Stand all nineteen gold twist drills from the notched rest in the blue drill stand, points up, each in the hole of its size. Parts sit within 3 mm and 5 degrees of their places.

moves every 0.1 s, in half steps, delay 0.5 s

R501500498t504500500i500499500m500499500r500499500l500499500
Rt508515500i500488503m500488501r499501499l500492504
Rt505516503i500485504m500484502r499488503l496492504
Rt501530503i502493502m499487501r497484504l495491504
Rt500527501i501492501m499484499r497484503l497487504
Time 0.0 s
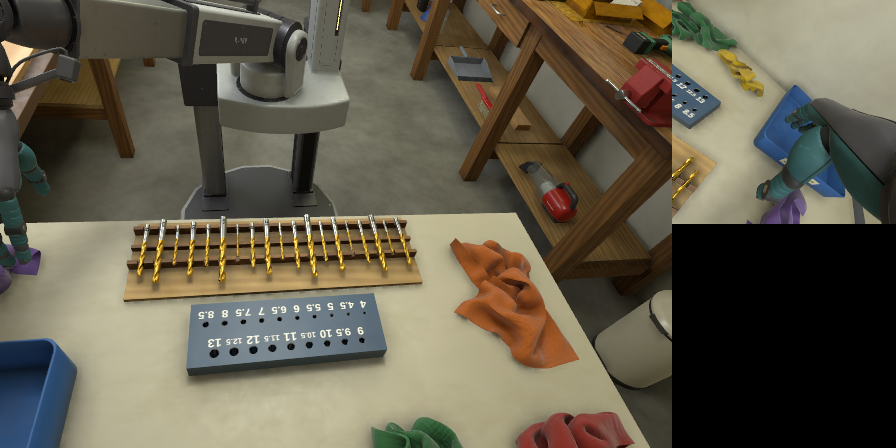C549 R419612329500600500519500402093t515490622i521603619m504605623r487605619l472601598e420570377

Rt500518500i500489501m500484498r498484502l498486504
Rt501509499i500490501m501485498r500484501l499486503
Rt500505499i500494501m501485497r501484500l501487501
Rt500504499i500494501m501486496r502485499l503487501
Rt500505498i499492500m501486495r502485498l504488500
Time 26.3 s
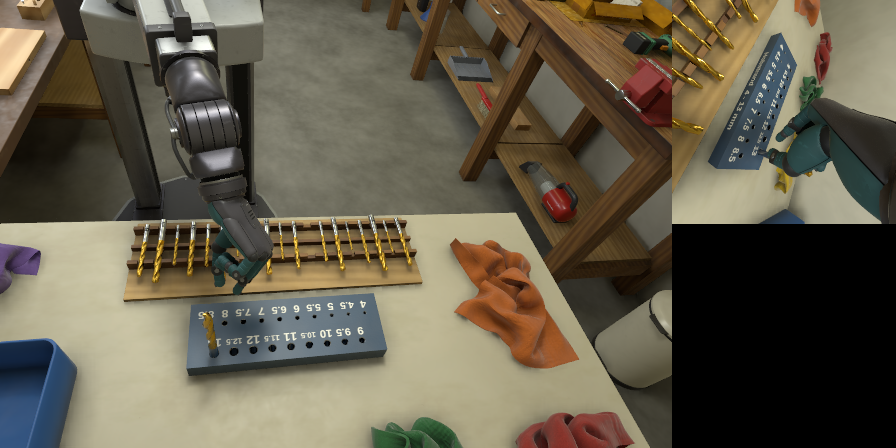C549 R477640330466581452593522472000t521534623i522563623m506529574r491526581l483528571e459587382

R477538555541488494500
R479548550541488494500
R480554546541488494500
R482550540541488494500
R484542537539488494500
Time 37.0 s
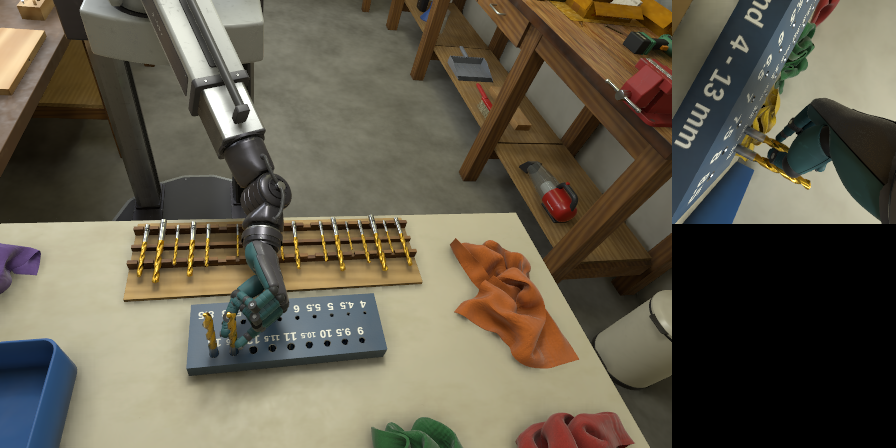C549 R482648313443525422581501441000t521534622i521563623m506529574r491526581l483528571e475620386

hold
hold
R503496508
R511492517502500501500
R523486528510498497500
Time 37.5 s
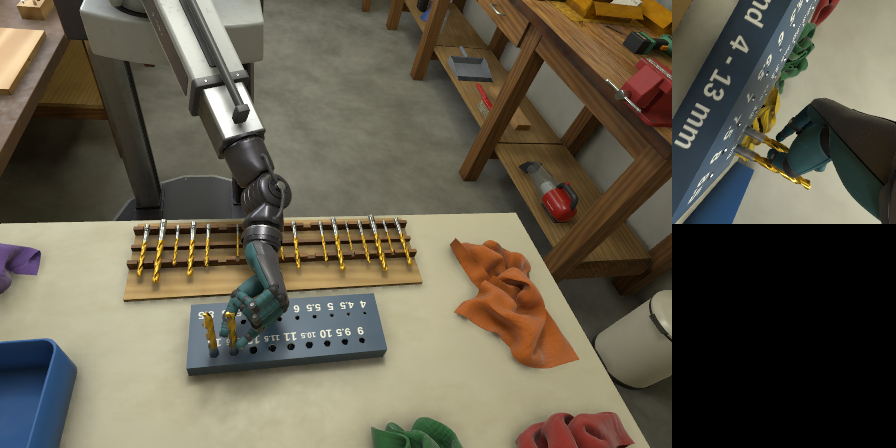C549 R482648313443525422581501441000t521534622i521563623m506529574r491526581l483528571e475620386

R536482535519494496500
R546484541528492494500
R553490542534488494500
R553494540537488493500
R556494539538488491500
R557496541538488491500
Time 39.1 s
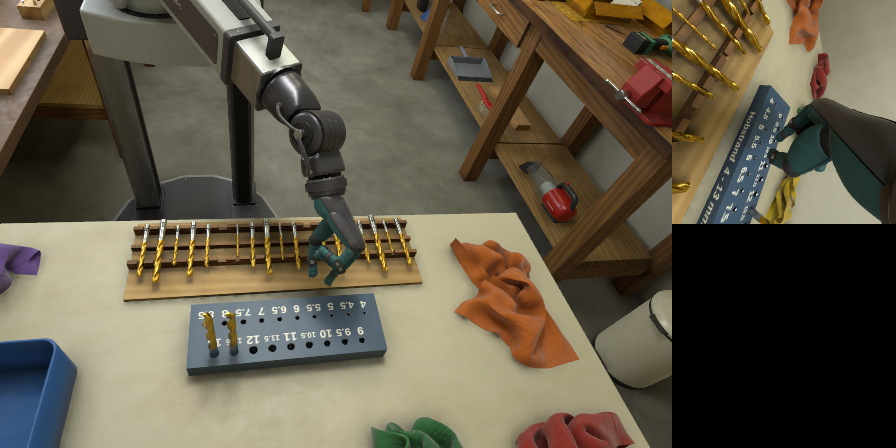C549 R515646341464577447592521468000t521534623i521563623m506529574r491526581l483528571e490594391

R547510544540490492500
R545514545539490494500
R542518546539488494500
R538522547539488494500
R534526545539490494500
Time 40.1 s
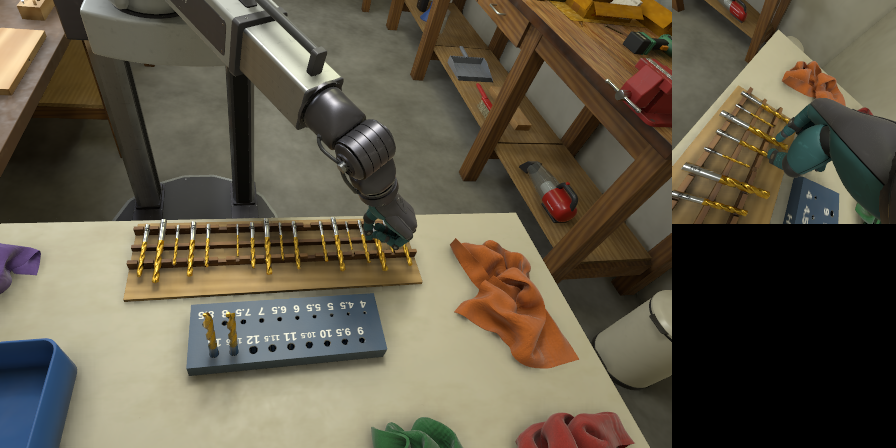C549 R541652367481598501598519503000t521534623i521563623m506529574r491526581l483528571e506591380

R497504497
hold
hold
R499506497
R498512495
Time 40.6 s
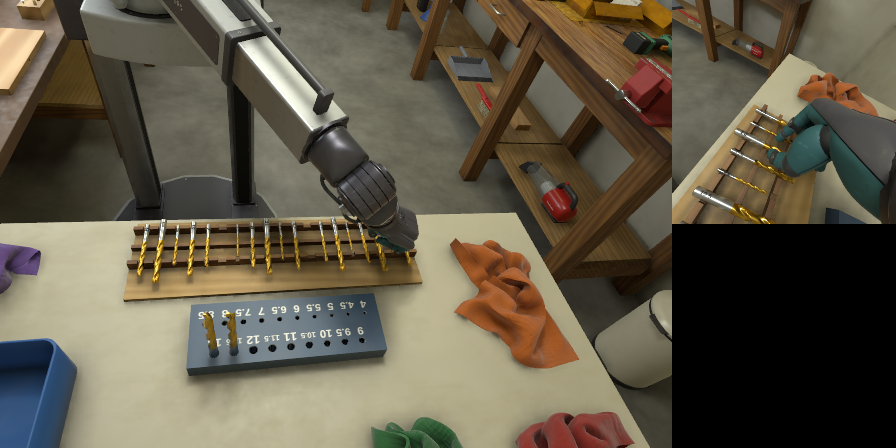C549 R544658373485595526598512515000t521534623i521563623m506529574r491526581l483528571e509601371

R498518495
R497522497
R498518499
R498512499
hold
R499502497
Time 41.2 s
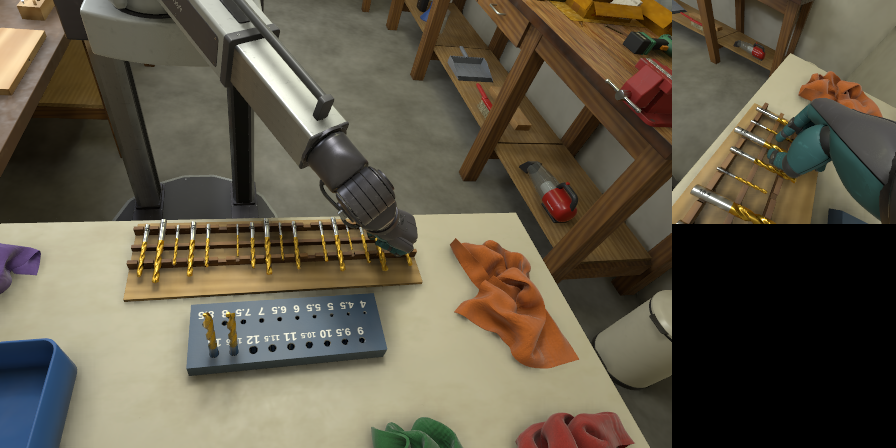C549 R544659373485595527598512515000t521534623i521563623m506529574r491526581l483528571e509603370

hold
hold
hold
R498498499
hold
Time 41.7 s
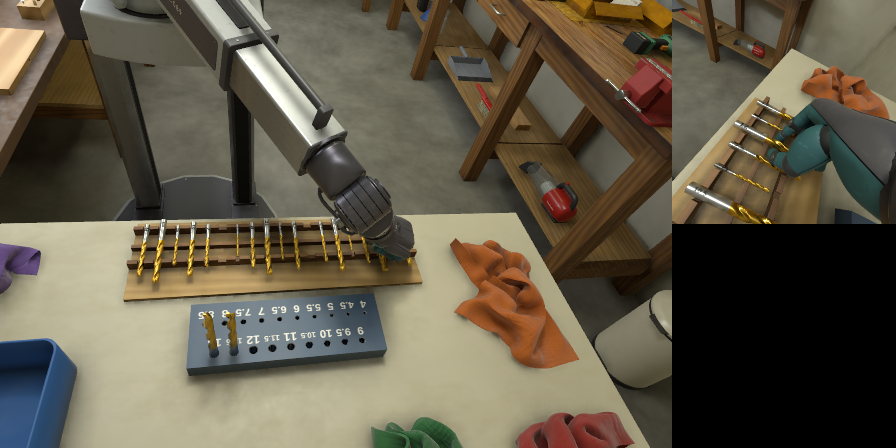C549 R544664373484595527598512515000t521534623i521563623m506529574r491526581l483528571e509606369

R499498497
R499498497
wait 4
R498500499
hold
hold
R499500497
hold
Rt500504500i500494499
hold
Ri500494499
Rt500505499i499494498
Rt500507499i499491498
Rt500509498
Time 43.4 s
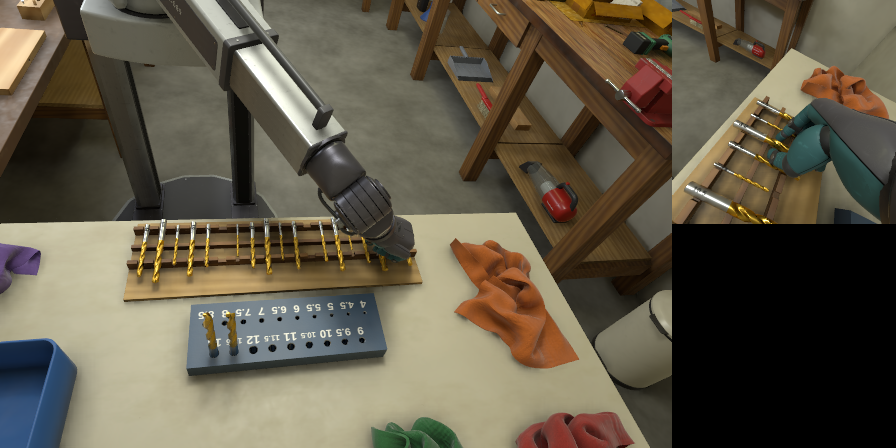C549 R544664372484595527598512515000t521534623i521563623m506529574r491526581l483528571e509606369

Rt500510496i499493498
Rt501512495i499490497
Rt502512494
hold
hold
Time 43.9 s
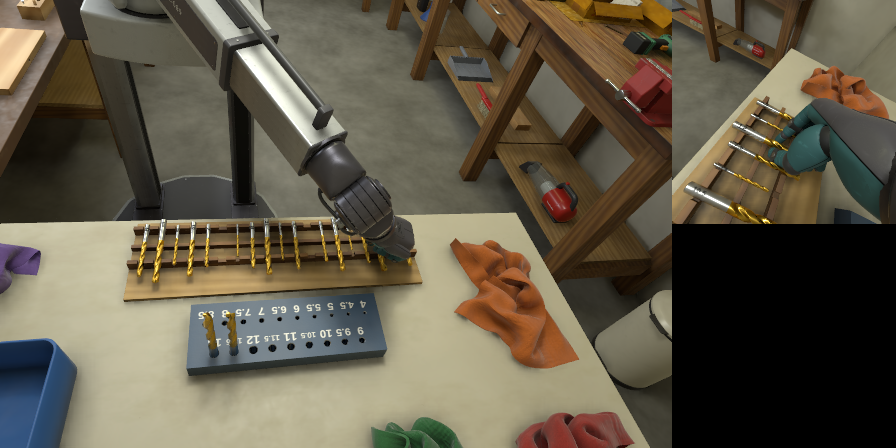C549 R544664372485595527598512515000t521536623i521559622m506529574r491526581l483528571e509606369

hold
hold
hold
hold
R498498499
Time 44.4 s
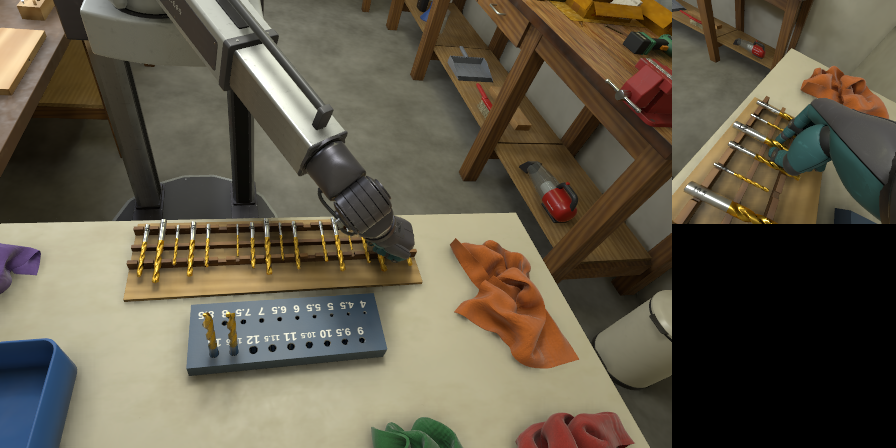C549 R544664372484595527598512515000t521537622i520558622m506529574r491526581l483528571e509606369

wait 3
R499498497
R499496497
R498494499
R498490499
R498484499
R499478497
R498474499
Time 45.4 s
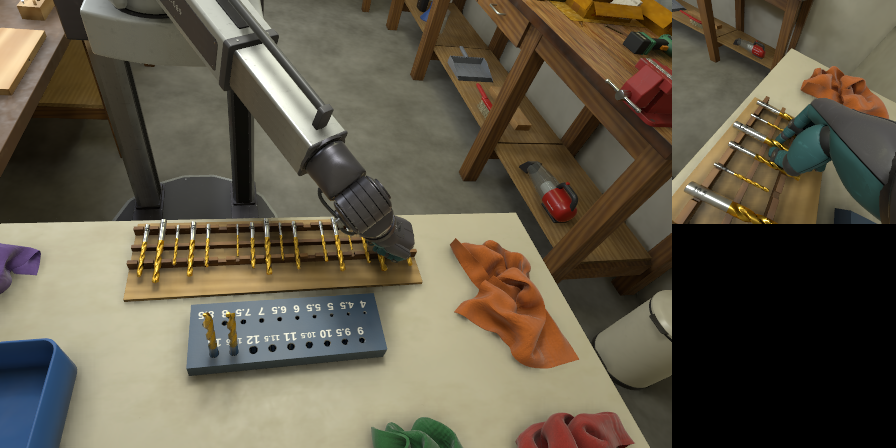C549 R544663372484595527598512515000t521537622i520558622m506529574r491526581l483528571e509606369

R498474499
R498482499
hold
hold
hold
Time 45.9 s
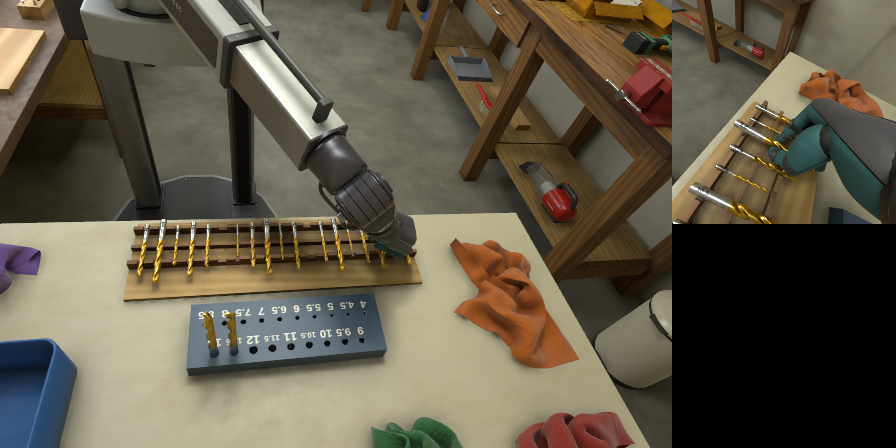C549 R544660372485595526598512515000t522537622i520558622m506529574r491526581l483528571e509603369

R497488497490504503500
R490476492479506505500
R476468480470510506500
R460468465467512507500
R449470455462512509500
R447476449462510509500
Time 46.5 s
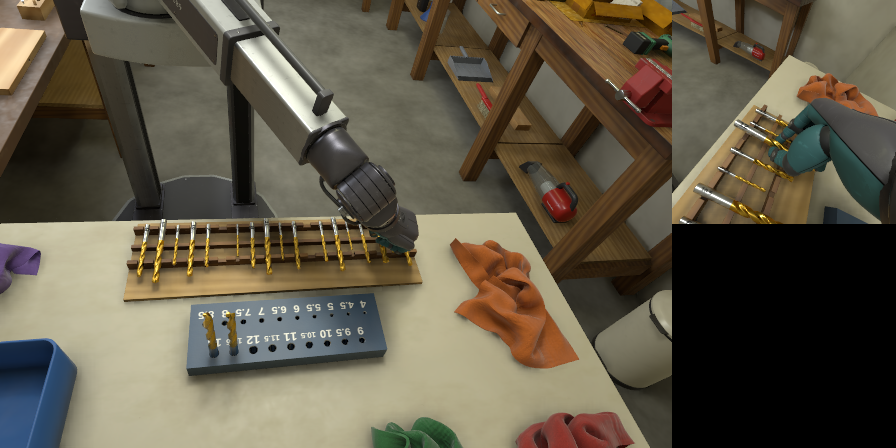C549 R544657373484595527598512515000t522537622i520558622m506529574r491526581l483528571e509601370

R445478447460512508500
R447480448462512509500
R445482447462512509500
R445484447462512509500
R447486448460512508500
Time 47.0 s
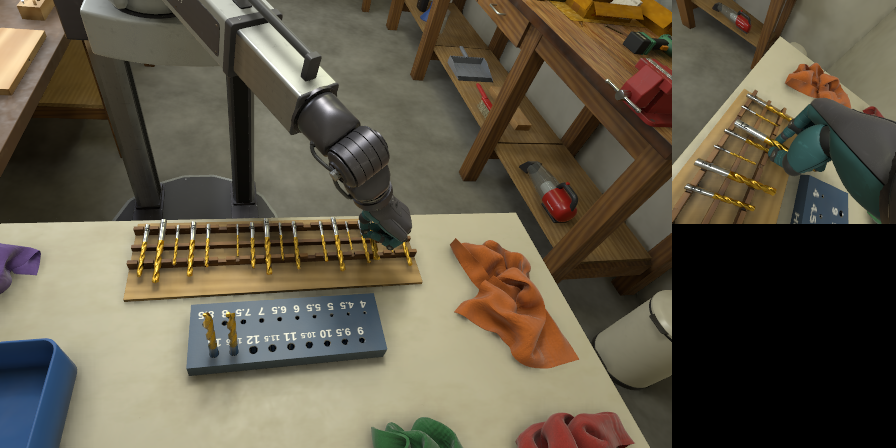C549 R537650365480598503598520503000t522537622i520558622m506529574r491526581l483528571e503591378

R447486448460512508500
R445488447462512511500
R445490447462512511500
R444490444460512510500
R446490445460512508500
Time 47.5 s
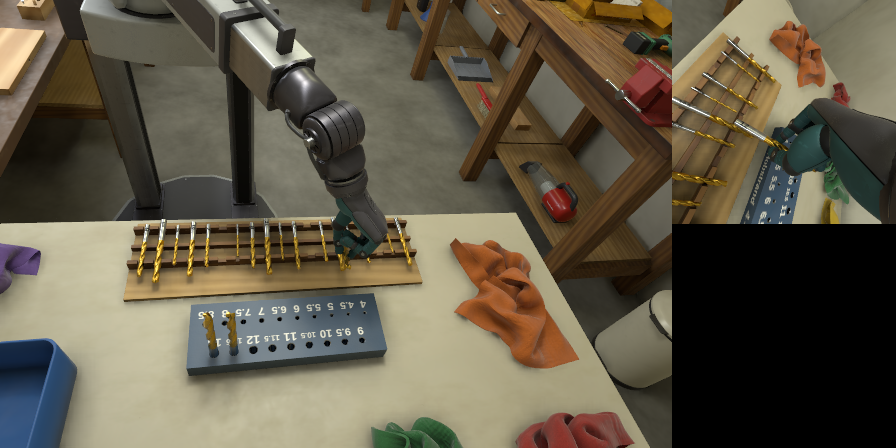C549 R523645351472592473596525485000t522537622i520558622m506529574r491526581l483528571e494586384

R448492446462512509500
R449494444462512509500
R449496444462512509500
R450500446460512510500
R459502452460512510500
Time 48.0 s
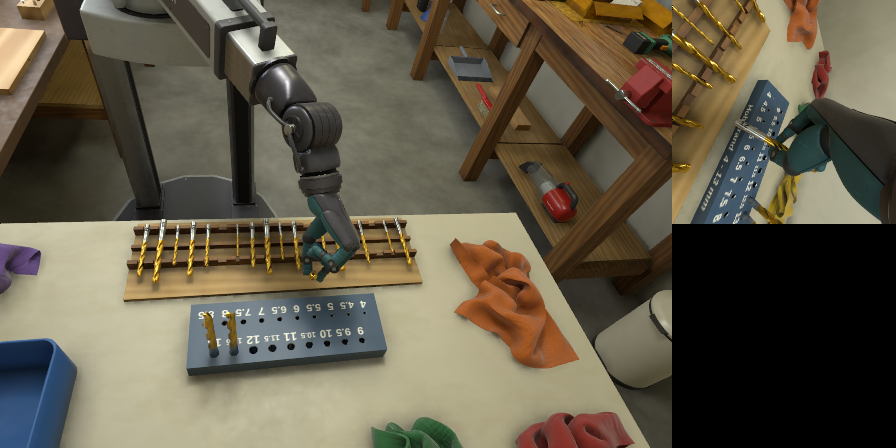C549 R509641336461576447591524466000t522537622i520558622m506529574r491526581l483528571e487589388

R468504460462512509500
R480506473469510507500
R489508483476508506500
R495506492486504503500
hold
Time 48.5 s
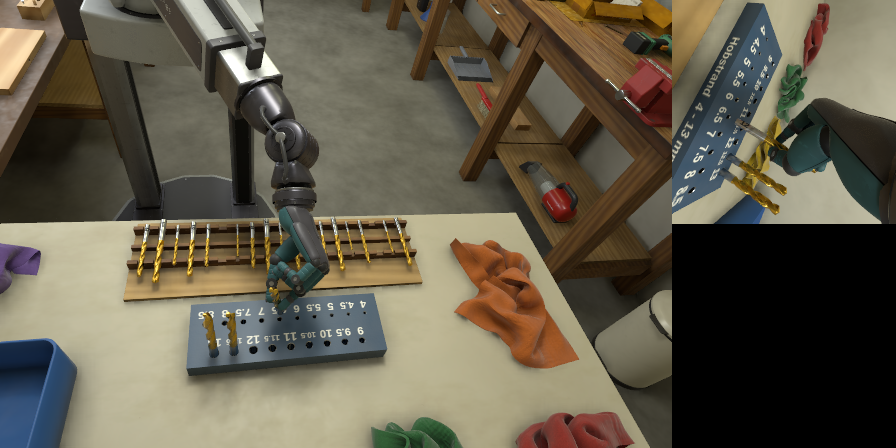C549 R496639323451554432586517451000t522537622i520558622m506529574r491526581l483528571e482598388

hold
hold
R496502494
R495504492501500503500
R493510491502500505500
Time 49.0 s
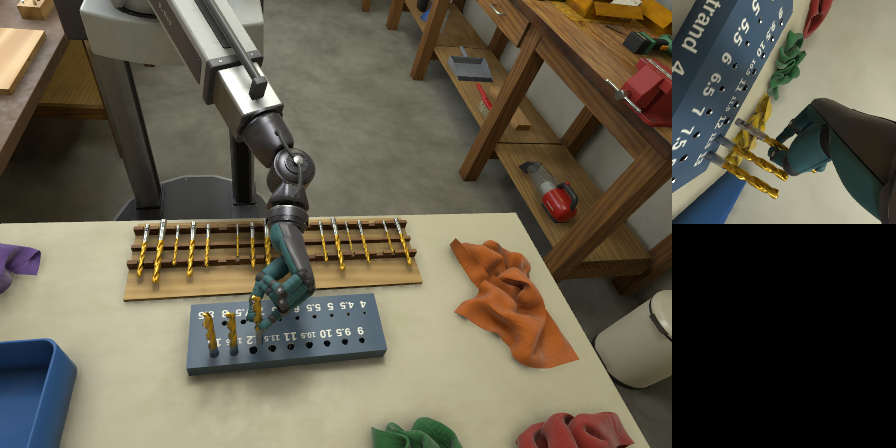C549 R490639315442530425580507441000t522537622i520558622m506529574r491526581l483528571e483609387

R491514490502500505500
R492516493
R495516496
R498512499
R498506499
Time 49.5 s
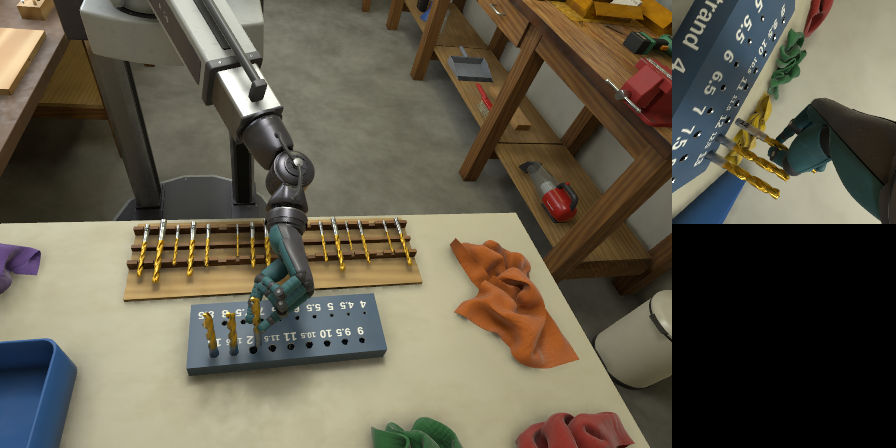C549 R490640315441530425580508441000t522537622i520558622m506529574r491526581l483528571e483609386

R498502499
hold
R499500497
hold
hold
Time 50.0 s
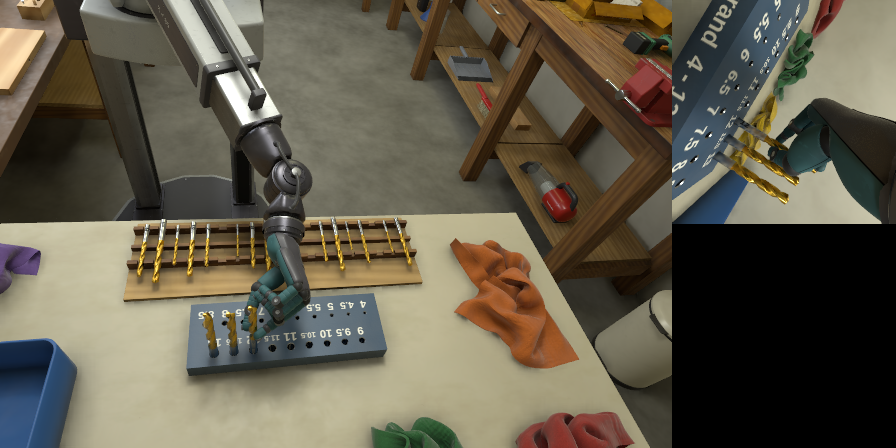C549 R489643314441529425580510441000t522537622i520558622m506529574r491526581l483528571e483612385

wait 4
R498506499
R498512499
R499518497499500497500
R499520497
R498518499500500500500
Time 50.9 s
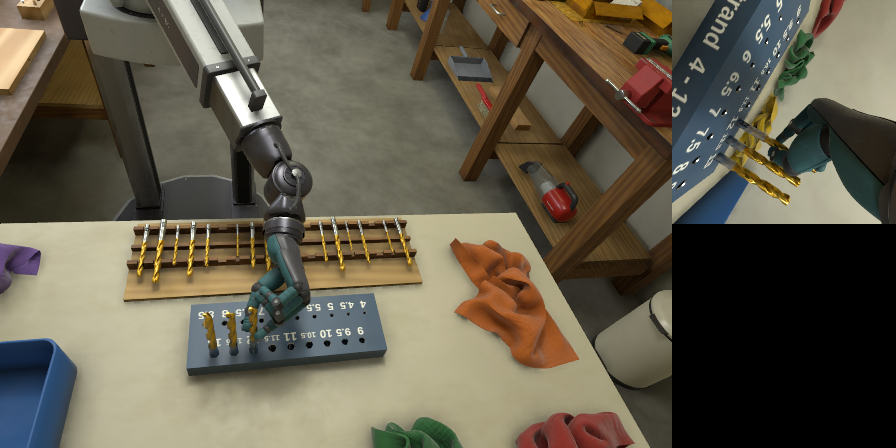C549 R489644314441529425580510441000t522537622i520558622m506529574r491526581l483528571e483613385

R498512499
hold
hold
hold
Rt503495500i500506501
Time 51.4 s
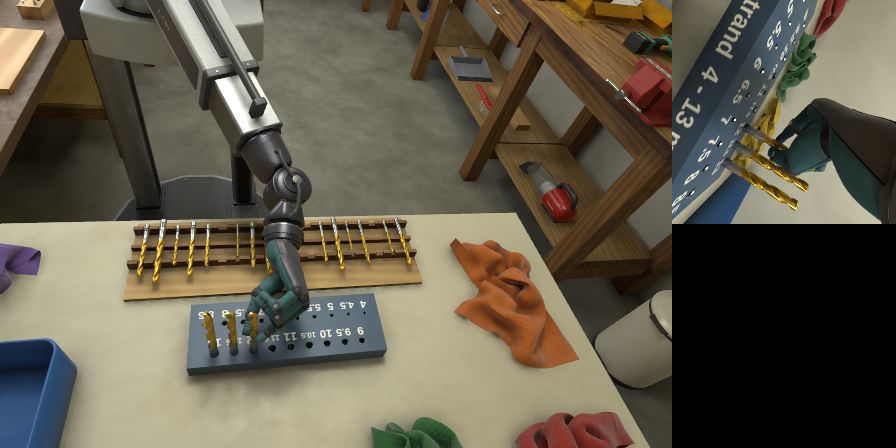C549 R489648314441529425580509441000t522537622i520558622m506529574r491526581l483528571e483616385

Rt504493500
Rt505491500i499506501
Rt500497500i500503500
Rt497502500i500499500
R496502499t496505501i501498500
hold
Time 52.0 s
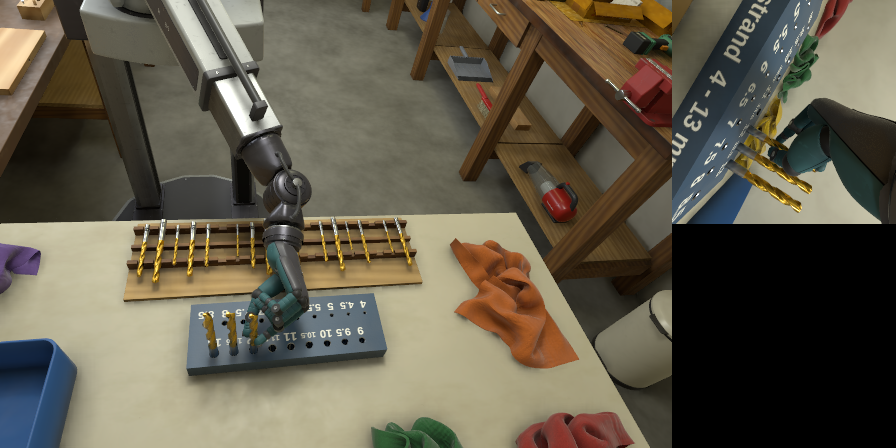C549 R489649314441529425580509441000t523536622i520560622m506529574r491526581l483528571e483617385

Rt498502500
Ri500499500
hold
hold
hold
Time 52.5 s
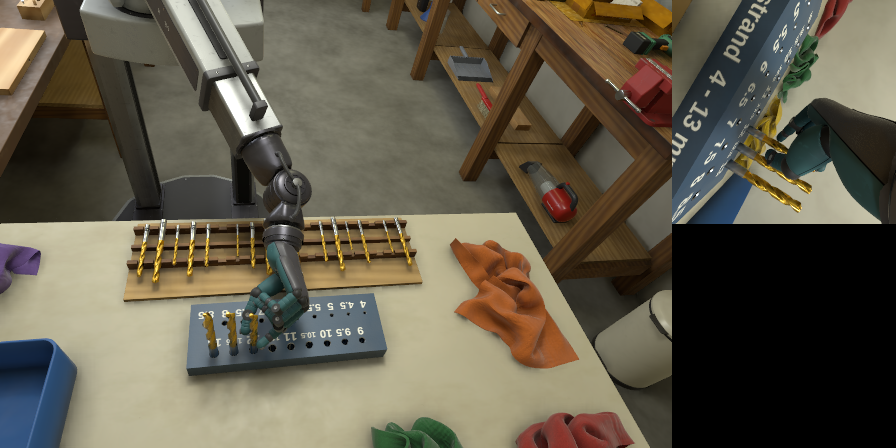C549 R489649314441529425580509441000t524532622i520564623m506529574r491526581l483528571e483617385

hold
hold
R503496503
R506490511
R504484523510498497500
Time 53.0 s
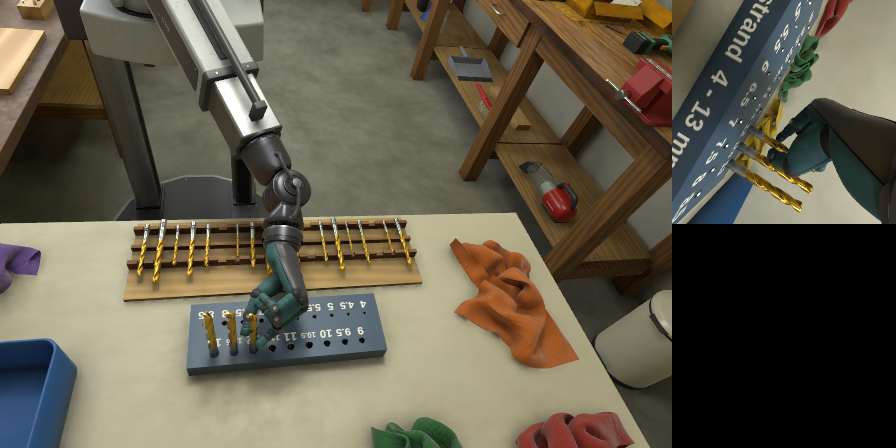C549 R489649314441529425580509441000t522534622i521562623m506529574r491526581l483528571e483617385

R495482530519494495500
R478484530528490494500
R462488526533488493500
R455492521535488492500
R454492519536488490500
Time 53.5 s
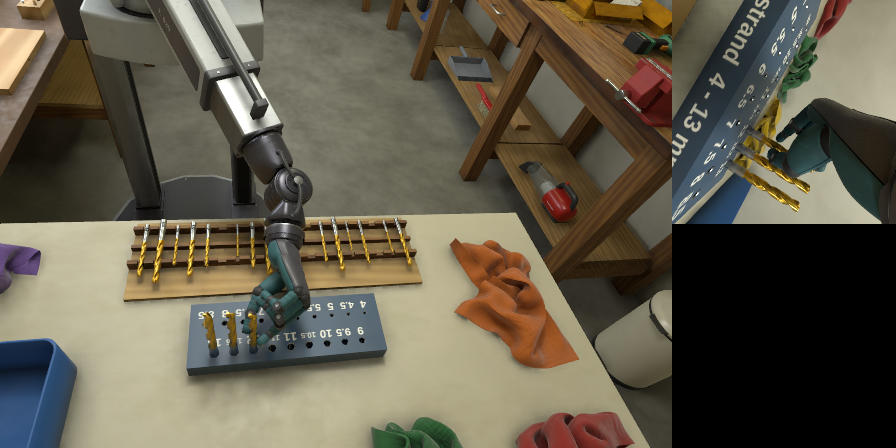C549 R489648314441529425580509441000t522534622i521562623m506529574r491526581l483528571e483616386

R454496514536488490500
R452498514535488492500
R453498512535488492500
R450500513538488491500
R447500514538488491500
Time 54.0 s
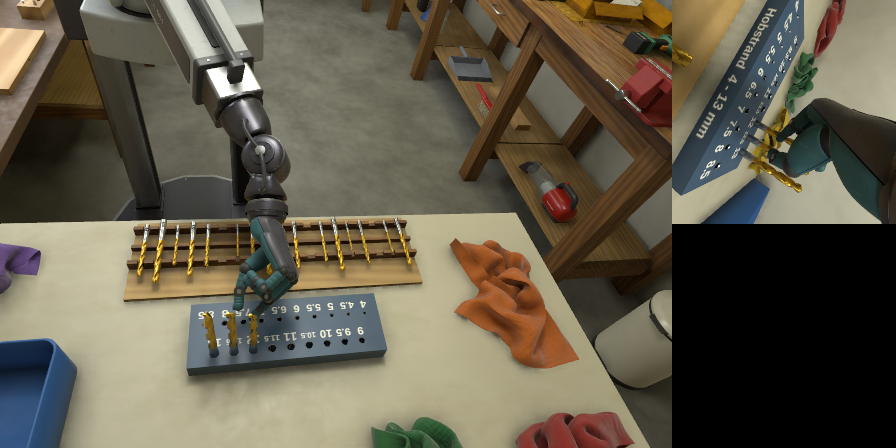C549 R484645323449550430585518451000t522534622i521562623m506529574r491526581l483528571e473603389

R447502516536488490500
R443504519535488492500
R442506523537488493500
R440506528537488493500
R438508534537488493500
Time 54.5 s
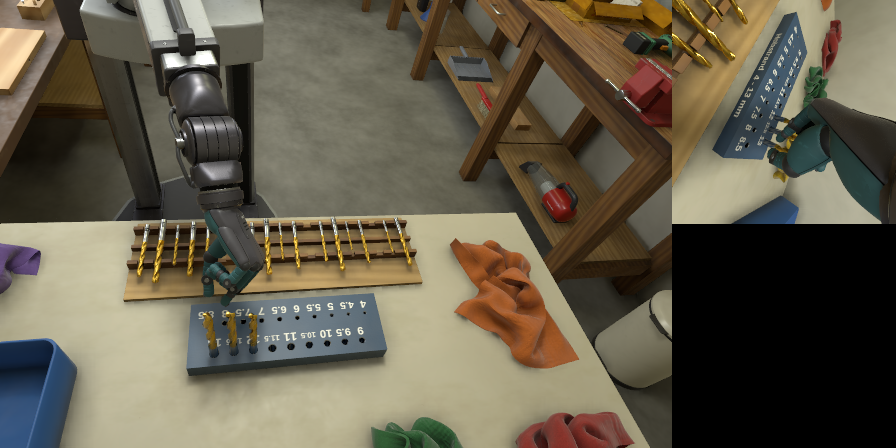C549 R473645327459571442591524465000t522534622i521562623m506529574r491526581l483528571e457593383

R437512540537488493500
R440516545537488493500
R442522551537488493500
R448528553539488494500
R461534545539488494500
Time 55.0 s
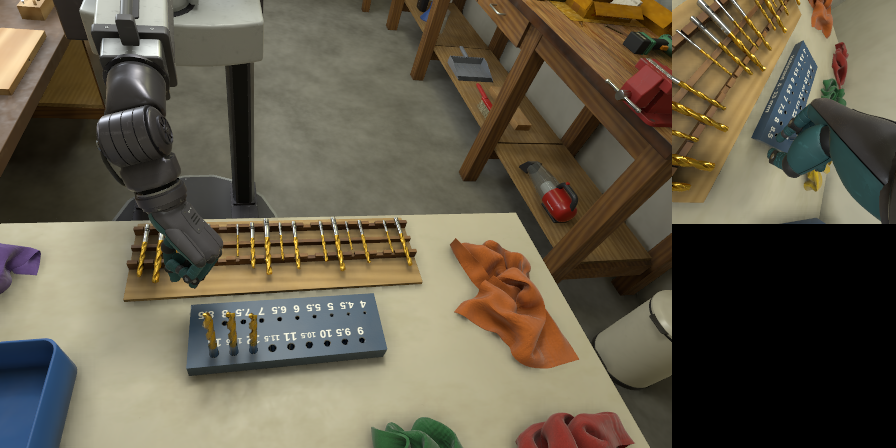C549 R458646334472590467596525486000t522534622i521562623m506529574r491526581l483528571e440588375

R476534536537490493500
R487530527532492495500
R495520519525492497500
R498512510515496499500
hold
